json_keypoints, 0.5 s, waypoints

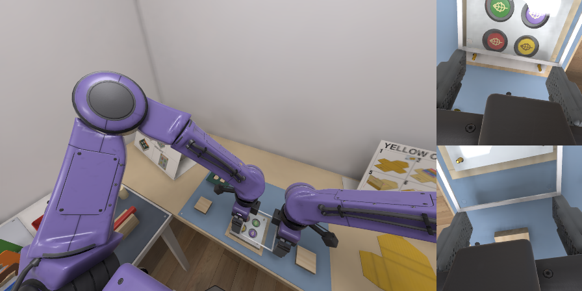R 371 -90 57, -1 -2 -100, 100 -10 0, 94. L 385 47 57, 1 0 -100, -100 10 -1, 94. Base. Camera 129 33 591, 71 29 -64, 38 -92 0
{"right": {"points": [371.7, -87.7, 177.4, 314.3, -84.5, 57.6, 427.7, -95.5, 57.1]}, "left": {"points": [383.4, 46.6, 177.5, 327.8, 52.5, 57.0, 441.2, 41.3, 58.0]}, "base": [0.0, 0.0, 0.000]}

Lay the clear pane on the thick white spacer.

{"right": {"points": [374.7, -51.9, 178.1, 318.1, -46.6, 58.1, 431.6, -57.4, 58.2]}, "left": {"points": [387.2, 78.4, 178.5, 330.8, 83.7, 58.4, 444.1, 72.7, 58.7]}}
